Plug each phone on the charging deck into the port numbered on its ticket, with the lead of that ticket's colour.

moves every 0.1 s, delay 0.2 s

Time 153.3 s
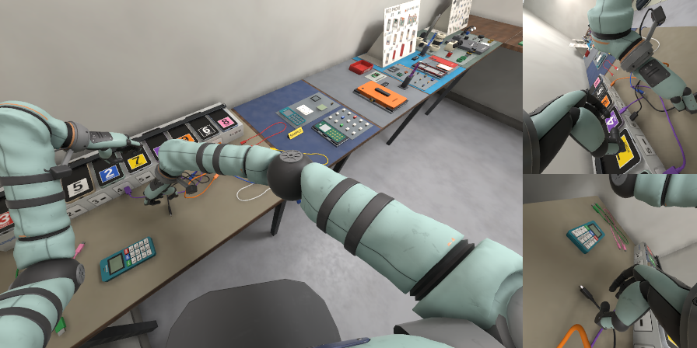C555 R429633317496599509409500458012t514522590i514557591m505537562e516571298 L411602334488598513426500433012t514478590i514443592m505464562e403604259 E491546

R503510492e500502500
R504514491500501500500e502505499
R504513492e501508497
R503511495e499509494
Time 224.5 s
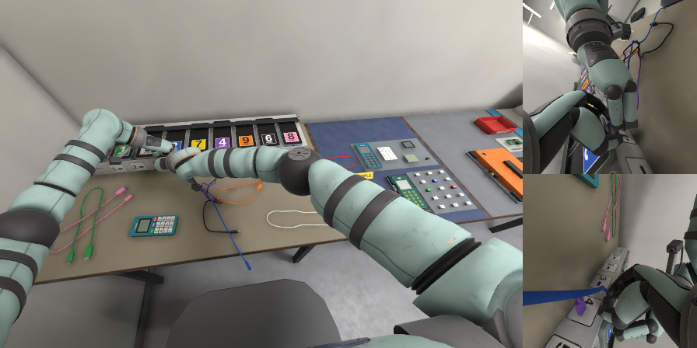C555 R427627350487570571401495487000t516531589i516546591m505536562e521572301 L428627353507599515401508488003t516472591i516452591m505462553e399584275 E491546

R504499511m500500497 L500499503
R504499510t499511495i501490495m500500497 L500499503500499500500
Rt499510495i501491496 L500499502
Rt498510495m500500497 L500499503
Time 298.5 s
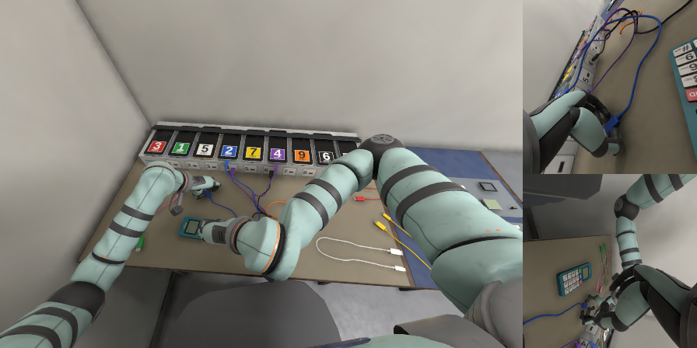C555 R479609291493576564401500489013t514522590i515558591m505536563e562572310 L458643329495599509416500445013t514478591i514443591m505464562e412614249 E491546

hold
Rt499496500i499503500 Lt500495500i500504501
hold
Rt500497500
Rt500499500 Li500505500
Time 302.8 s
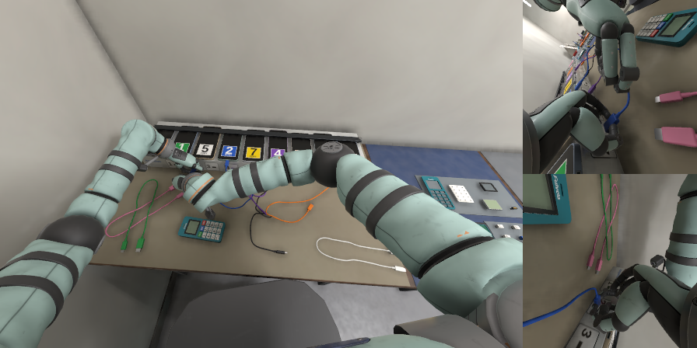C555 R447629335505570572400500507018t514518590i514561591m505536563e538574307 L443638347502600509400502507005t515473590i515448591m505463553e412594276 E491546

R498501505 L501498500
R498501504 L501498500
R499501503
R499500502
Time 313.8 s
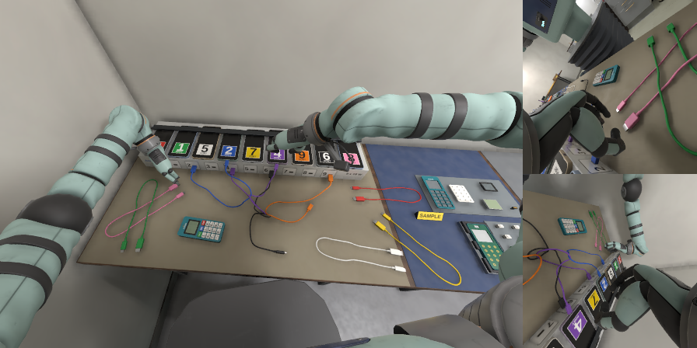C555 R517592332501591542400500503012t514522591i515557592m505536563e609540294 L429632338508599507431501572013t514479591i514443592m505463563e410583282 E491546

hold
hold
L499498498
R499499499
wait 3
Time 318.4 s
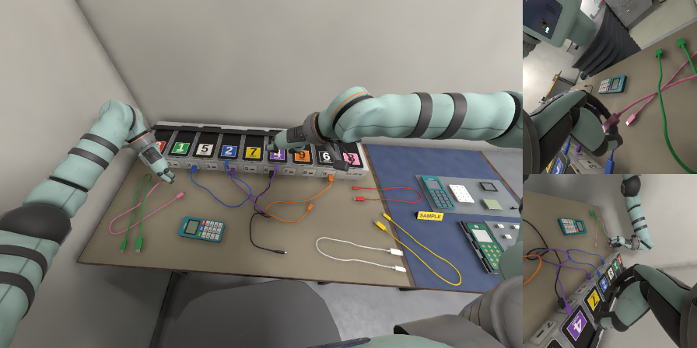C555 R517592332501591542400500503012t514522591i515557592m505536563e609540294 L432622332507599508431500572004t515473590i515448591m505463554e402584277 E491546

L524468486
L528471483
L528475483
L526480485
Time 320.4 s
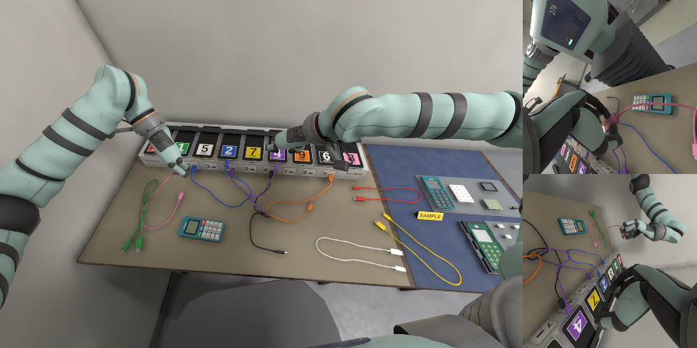C555 R517592332501591542400500503012t514522591i515557592m505536563e609540294 L453597320511599511431500573005t514473590i515448591m505462553e396574277 E491546

L513477493506501493500
L514477492506501493500
L514478492507501493500
L513478493507501493500
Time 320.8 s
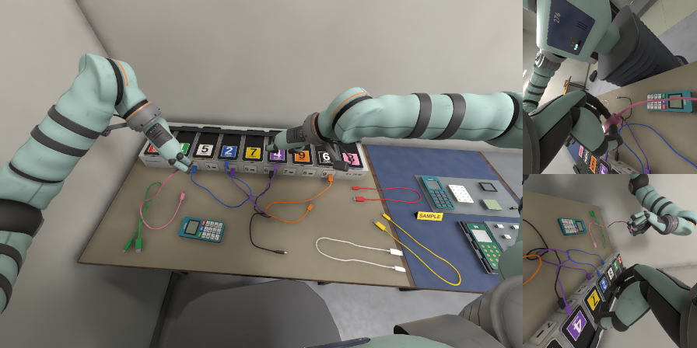C555 R517592332501591542400500503012t514522591i515557592m505536563e609540294 L459588317521596519432500574005t514473590i515448591m505462553e396576277 E491546

L513478493506501492500
L513478492506501492500
L513478492506501493500
L513478493506501493500
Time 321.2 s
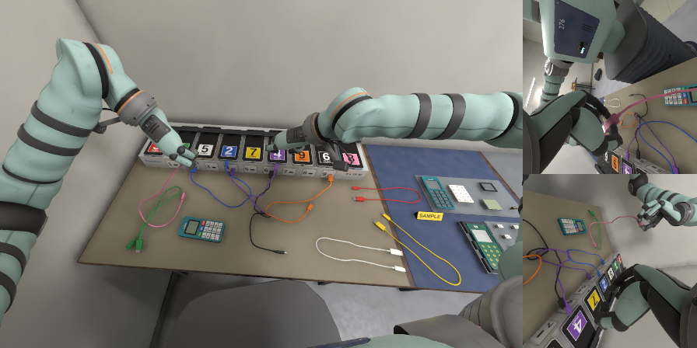C555 R517592332501591542400500503012t514522591i515557592m505536563e609540294 L465578315531591528433500574005t514473590i515448591m505462553e397576277 E491546

L512480494505501494500
L510483494504501494500
L507488495503501496500
L504492497503500497500e506504503
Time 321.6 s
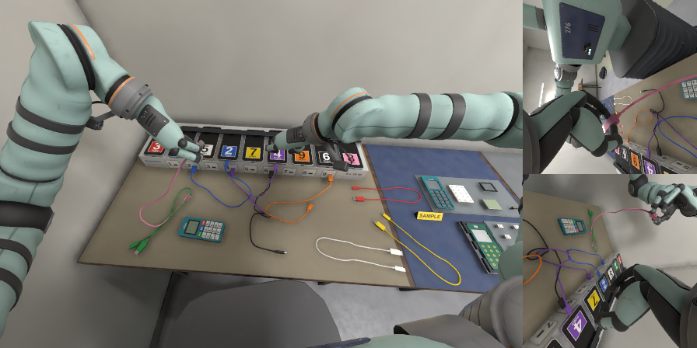C555 R517592332501591542400500503012t514522591i515557592m505536563e609540294 L471570312540585535434500575005t514473590i515448591m505462553e399576279 E491546

L502495498
hold
hold
hold
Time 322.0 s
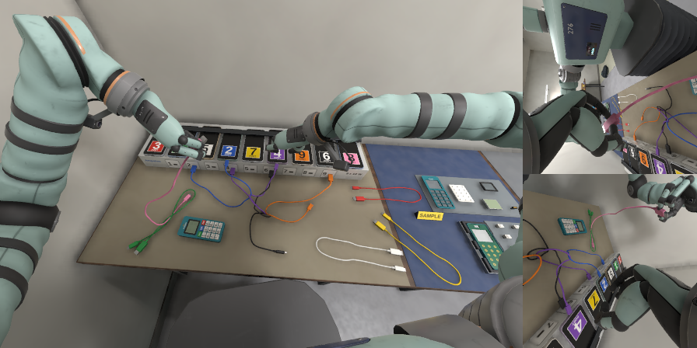C555 R517592332501591542400500503012t514522591i515557592m505536563e609540294 L473567311543582538434500575005t514473590i515448591m505462553e400577279 E491546

hold
L500495498501501499500
L500491497502502498500
L500485496503502497500
L500479496504503495500
L500474495505504493500
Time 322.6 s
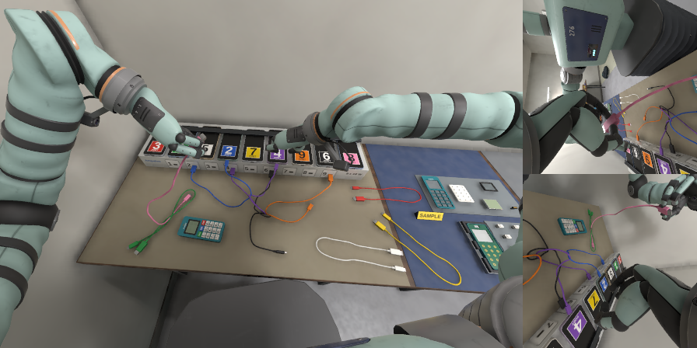C555 R517592332501591542400500503012t514522591i515557592m505536563e609540294 L473564311546580539436500577005t514473590i515448591m505462553e400577280 E491546

L500471494506505492500
L500469493506505492500e505494506
L500469493506505492500
L501469494506505492500
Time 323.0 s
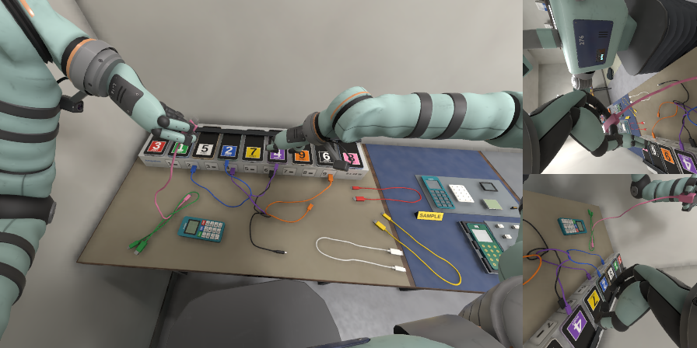C555 R517592332501591542400500503012t514522591i515557592m505536563e609540294 L473553309556572541441500580005t514473590i515448591m505462553e400574281 E491546

L501469494506505491500
L500469494505505491500
L500470494505505491500
L500470494505504491500
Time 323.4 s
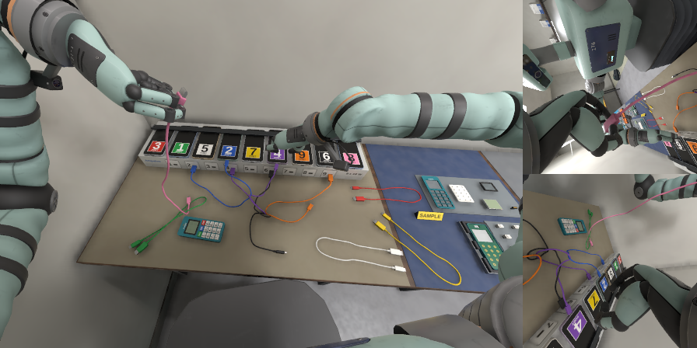C555 R517592332501591542400500503012t514522591i515557592m505536563e609540294 L474539307568560542447500585005t514473590i515448591m505462553e402570284 E491546

L500470494505504491500e510493508
L501473495505504492500e511494508
L501477495504504494500e509494506
L500483496503503495500
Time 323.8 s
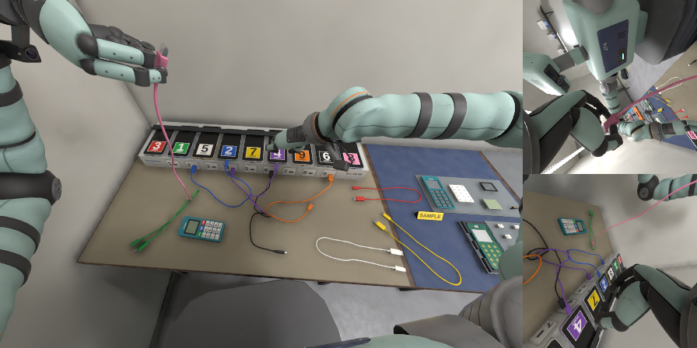C555 R517592332501591542400500503012t514522591i515557592m505536563e609540294 L474526305578547542453500588005t514473590i515448591m505462553e405567287 E491546

L500489497
L500494498501501498500
hold
L500499499500500500500
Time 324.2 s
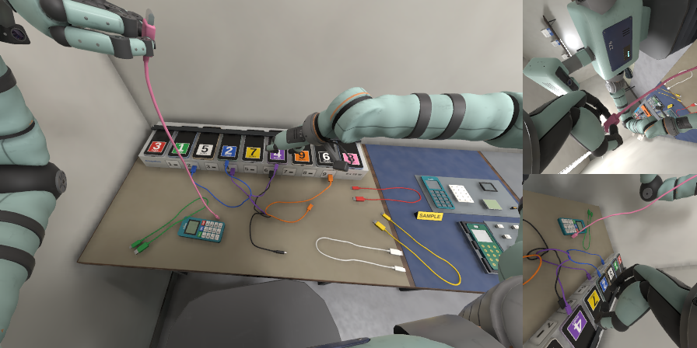C555 R517592332501591542400500503012t514522591i515557592m505536563e609540294 L474520304582541540456500590005t514473590i515448591m505462553e408564289 E491546

hold
hold
hold
hold
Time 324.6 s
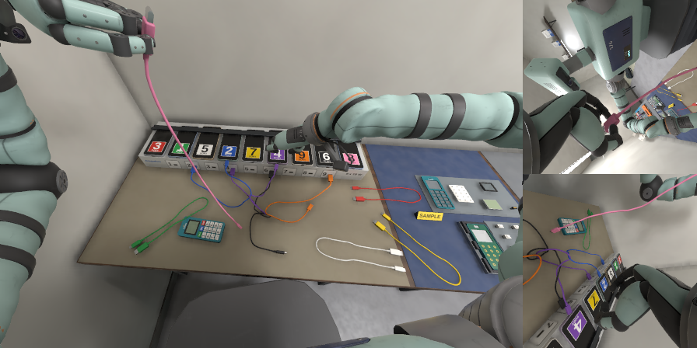C555 R517592332501591542400500503012t514522591i515557592m505536563e609540294 L475520304582541540456500590005t514473590i515448591m505462553e408564289 E491546

hold
hold
hold
hold
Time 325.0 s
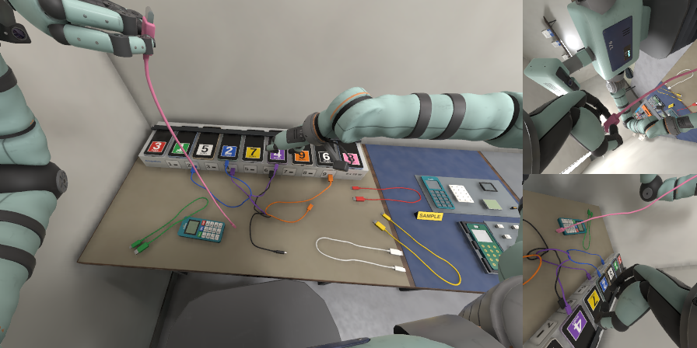C555 R517592332501591542400500503012t514522591i515557592m505536563e609540294 L475520304582541540456500590005t514473590i515448591m505462553e408564289 E491546

hold
hold
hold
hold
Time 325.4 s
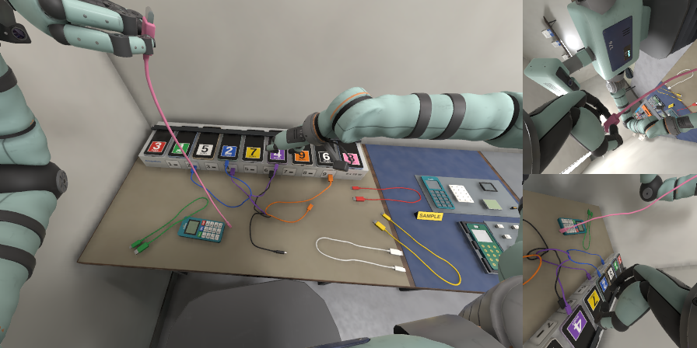C555 R517592332501591542400500503012t514522591i515557592m505536563e609540294 L475520304582541540456500590005t514473590i515448591m505462553e408564289 E491546

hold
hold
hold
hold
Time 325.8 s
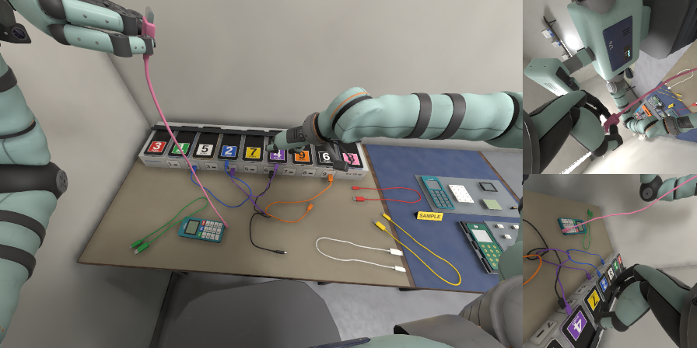C555 R517592332501591542400500503012t514522591i515557592m505536563e609540294 L475520304582541540456500590005t514473590i515448591m505462553e408564289 E491546

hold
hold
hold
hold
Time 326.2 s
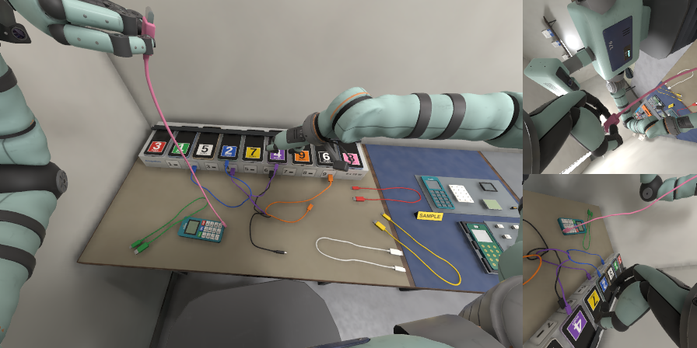C555 R517592332501591542400500503012t514522591i515557592m505536563e609540294 L475520304582541540456500590005t514473590i515448591m505462553e408564289 E491546

L499498497
L498498494500500499500
L497498491501500498500
L497497489501500498500
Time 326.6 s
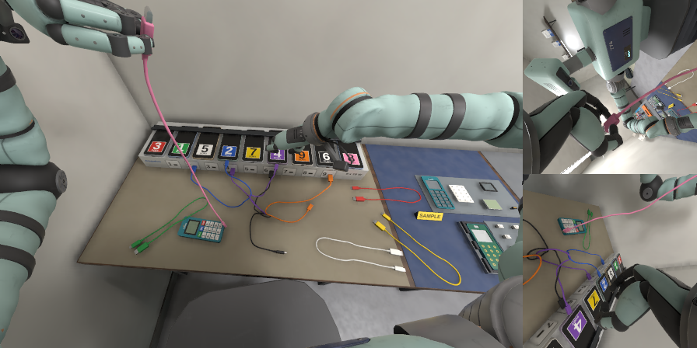C555 R517592332501591542400500503012t514522591i515557592m505536563e609540294 L474520303582540540456500590005t514473590i515448591m505462553e408564289 E491546

L496496486502500497500
L496496485502500496500
L496496484502500496500
L495497484502501497500
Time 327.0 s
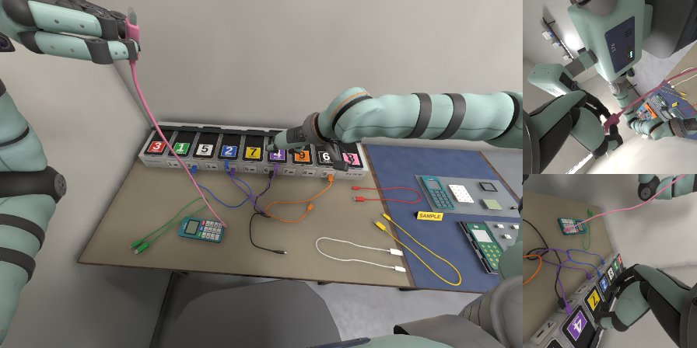C555 R517592332501591542400500503012t514522591i515557592m505536563e609540294 L473519299584536541456500590005t514473590i515448591m505462553e407566288 E491546

L495497484501501497500
L496496484501500497500
L496496484502500496500
L496496483502501496500
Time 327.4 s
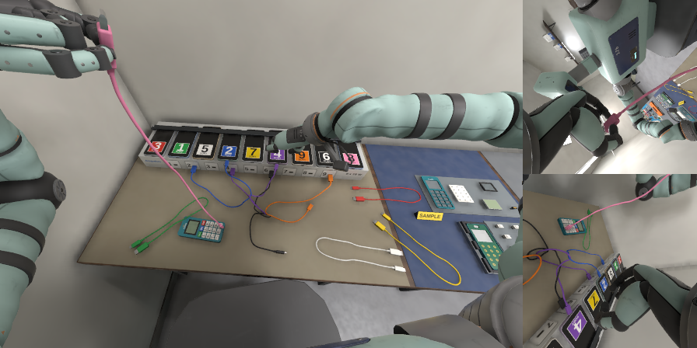C555 R517592332501591542400500503012t514522591i515557592m505536563e609540294 L471518292585531542456500590005t514473590i515448591m505462553e405569286 E491546

L496496484502501497500
L496497484501500497500
L496497486501500497500
L496497488502500497500
